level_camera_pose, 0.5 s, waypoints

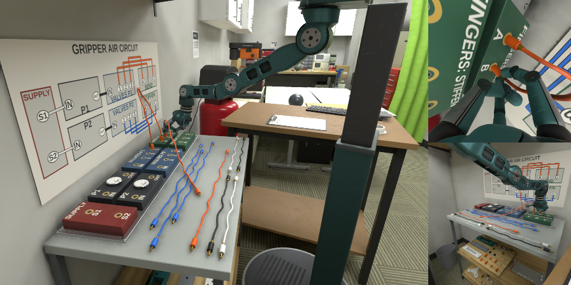R -244 422 1242, -71 69 12, -67 -72 19, 18, tips 0 29 107, 10 6 149, -10 6 149. Base. Camera 1350, 0 36 93, 100 0 0
R439605561429569512433428519018t500500500i500500500m500500500 B500500500

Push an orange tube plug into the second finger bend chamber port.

R439604560431571511432430520003t500500498i489494494m511495495
